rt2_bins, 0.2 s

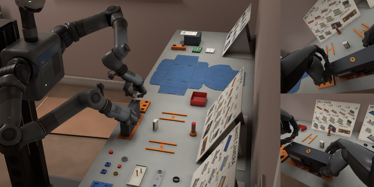R 510 -93 920, 1 50 -86, 100 -2 0, 54, tips 17 12 124, 27 82 125, 6 82 125, -13 40 67. L 515 61 956, -1 6 -100, -98 -22 -1, 9, tips 17 -28 107, 25 -63 109, 6 -45 63, -14 -43 57. Base. Camera 929 -1412 1789, -23 85 -47, 97 24 -3

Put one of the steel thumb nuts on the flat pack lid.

0 128 128 128 128 128 128 129 128 131 128 128 125 128 128 125 128 128 128 128 128 128 128 128 128 128 255 128 128 128 128 128 128 128 128 128 128 128 128 128 128 128
